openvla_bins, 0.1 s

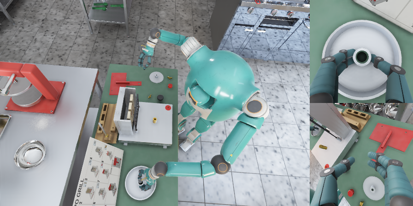R -86 -264 1232, -37 84 38, -58 -54 61, 30, tips 0 -24 145, 12 23 146, -12 23 147. L -82 482 1043, -49 60 64, -42 -80 43, 31, tips 0 27 144, 12 -21 146, -12 -21 146. Base. Camera 1174, 5 -48 -88

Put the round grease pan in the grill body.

128 128 128 128 128 128 61 128 128 128 128 128 128 128 128 128 128 124 123 127 133 137 32 128 128 128 128 128 128 128 128 128 128 128 128
